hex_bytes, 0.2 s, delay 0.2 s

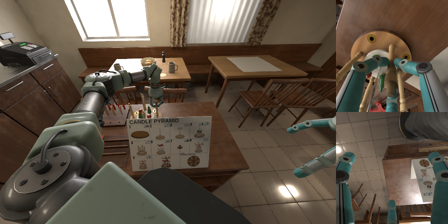R 375 277 124, 0 100 0, -84 0 54, 142, tips 0 -82 147, 71 41 147, -71 41 147. L -82 514 599, -2 100 0, 94 2 -34, 13, tips 0 13 145, 13 -7 146, -13 -7 145. Base. Head 33 44. Camera 668, 0 70 72, 100 0 0

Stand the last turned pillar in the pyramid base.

800800800800800800000800800800800800800800800800800806817800800800FFF800800800800800800800800800800800800800800
